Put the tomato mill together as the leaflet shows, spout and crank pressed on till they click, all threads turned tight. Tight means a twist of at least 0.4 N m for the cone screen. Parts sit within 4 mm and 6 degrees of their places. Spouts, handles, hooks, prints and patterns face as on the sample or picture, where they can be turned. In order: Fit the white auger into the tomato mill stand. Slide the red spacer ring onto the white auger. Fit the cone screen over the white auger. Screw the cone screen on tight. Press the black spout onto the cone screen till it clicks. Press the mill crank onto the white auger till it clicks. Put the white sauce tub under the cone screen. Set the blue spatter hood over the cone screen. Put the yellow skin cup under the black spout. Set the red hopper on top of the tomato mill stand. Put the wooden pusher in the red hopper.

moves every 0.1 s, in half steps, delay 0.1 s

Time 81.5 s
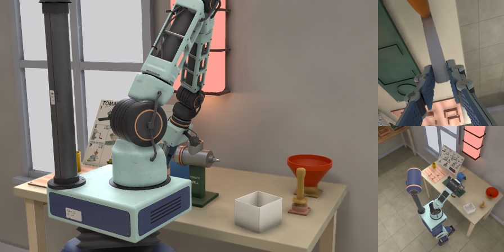C511 R474613618464591519453500412022e506478554

B500495500
hold
hold
hold
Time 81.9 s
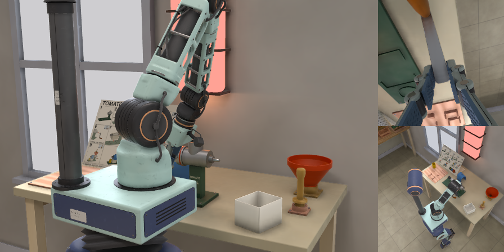C511 R476613617464591519453500412022e507478553

hold
hold
R520494496504500506500
R541486493506500514500
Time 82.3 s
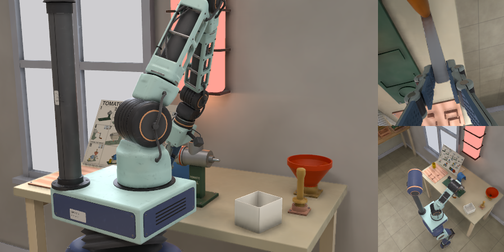C511 R477613617463591520453500412022e509478552

R570480489511500523500
R588478489515500529500
R597476493517500533500
R600476500519500534500
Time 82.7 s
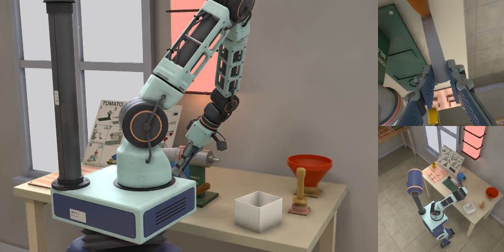C511 R492609615448581528453500412022e523483541

R594480508517500533500
R596482513516500532500
R595486519516500532500
R596490526517502533500
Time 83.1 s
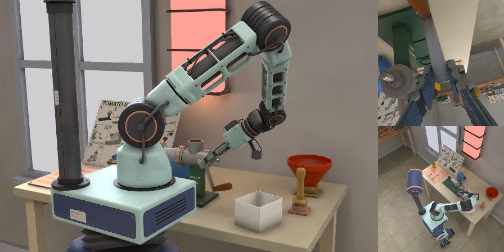C511 R516603618427558538453499411022e545505529

R588494534518502531500
R582498537517502528500
R549510537512502521500
R514522531506502512500
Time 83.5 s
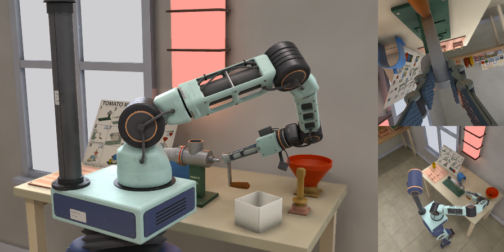C511 R532604625418537544453500412022e555527531

R490528526502500505500
R481526517
R485516508
hold
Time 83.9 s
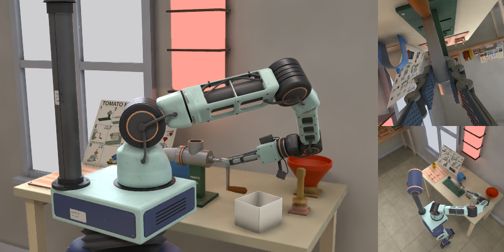C511 R530609629417534544453499412022e556533534

hold
hold
R496500503
R493500505502502501500
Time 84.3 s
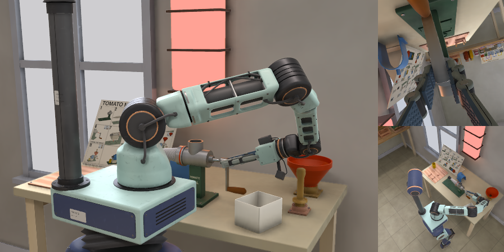C511 R530609629417534544453499412022e556532534

R490498506
R493498505
R494500504
R492500503
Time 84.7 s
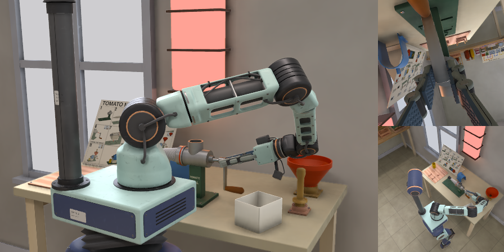C511 R528609630417534545452500412022e556532534

R495500502
hold
hold
R495500502e497492507
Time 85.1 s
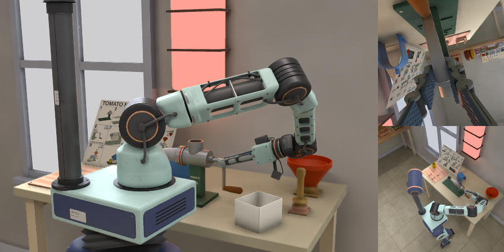C511 R527609630417534545452500412022e556532534

R488500506e497494510
R485500508498500499500
R487500509
R485502508
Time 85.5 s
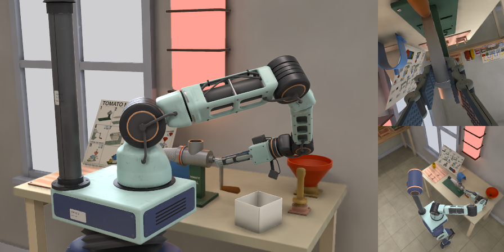C511 R525609631417534545452499412022e556531536

R485502508
R482504509
R479504512
R477504511
